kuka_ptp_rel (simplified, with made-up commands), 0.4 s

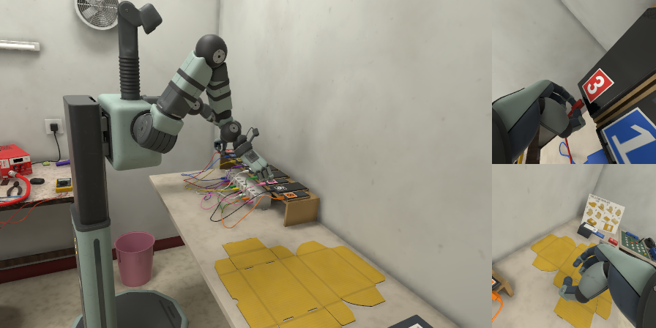R joints 157 14 10 143 56 10 101, 400 -362 237, 49 -3 -87, -6 -100 0, 14, tips 14 21 90, 14 58 92, 5 37 63, -8 34 55. L joints 99 -9 10 44 73 -39 45, 586 282 106, -5 8 -100, 3 -100 -8, 1, tips 14 -29 90, 15 -48 92, 5 -38 52, -9 -36 47. Torso joints 751. Base. Camera -250 -1153 647, 54 77 -33, 83 -55 8

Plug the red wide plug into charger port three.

R: PTP_REL {A1 -0.19, A2 -0.05, A3 0.01, A4 -0.01, A5 0.00, A6 0.12, A7 0.14}
R: GRIP(14.3)
L: PTP_REL {A1 1.80, A2 -2.80, A3 -3.61, A4 7.70, A5 -4.22, A6 4.27, A7 5.45}
L: GRIP(0.1)
